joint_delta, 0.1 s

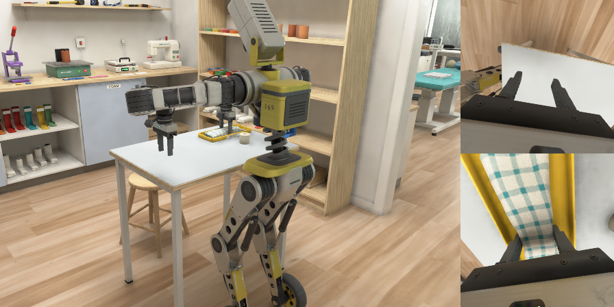R joints 82 29 -108 53 -82 68 -67, 567 -257 21, 0 0 -100, -100 -1 0, 58. L joints 86 85 -101 135 -101 80 -40, 288 311 110, 0 0 -100, 100 -1 0, 60. Torso joints 409. Base. Camera -1001 1110 651, 70 -63 -34, -66 -75 3

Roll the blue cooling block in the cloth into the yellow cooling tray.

R498500500499500498498520 L500500500500500501500500 B500500500
